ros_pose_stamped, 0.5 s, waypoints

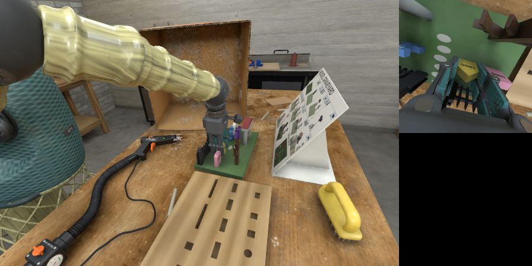R 779 -87 57, 5 8 -100, -46 -88 -10, 34. Base. Camera 705 -678 479, 0 86 -51, 100 -5 -8
pose: {position: {x: 0.7786, y: -0.0872, z: 0.0568}, orientation: {x: -0.970, y: 0.238, z: -0.013, w: 0.047}}
gripper: {position: 0.0345}
base: {forward: 0.0000, left: 0.0000, turn_left: 0.000}

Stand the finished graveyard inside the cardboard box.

pose: {position: {x: 0.7751, y: -0.0857, z: 0.1176}, orientation: {x: -0.978, y: 0.198, z: -0.040, w: 0.060}}
gripper: {position: 0.0239}
base: {forward: -0.0001, left: 0.0000, turn_left: -0.001}
